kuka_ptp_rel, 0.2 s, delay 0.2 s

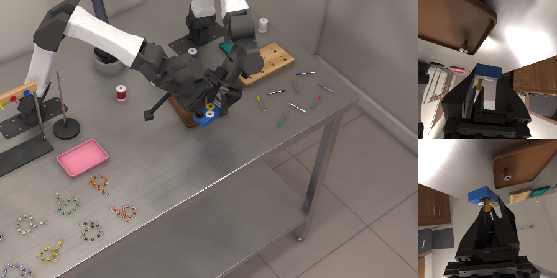R joints 39 19 93 29 62 -29, 385 48 960, 12 72 -69, -98 18 1, 18. L joints 19 9 109 40 53 -56, 387 113 926, 9 -66 -74, 99 13 0, 45. Camera 1372 -765 2327, -49 43 -76, 61 79 5

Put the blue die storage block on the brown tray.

R: PTP_REL {A1 0.00, A2 0.03, A3 0.90, A4 -1.35, A5 0.00, A6 0.00}
R: GRIP(7.6)
L: PTP_REL {A1 -0.01, A2 0.00, A3 0.00, A4 0.00, A5 0.43, A6 0.00}
L: GRIP(34.6)
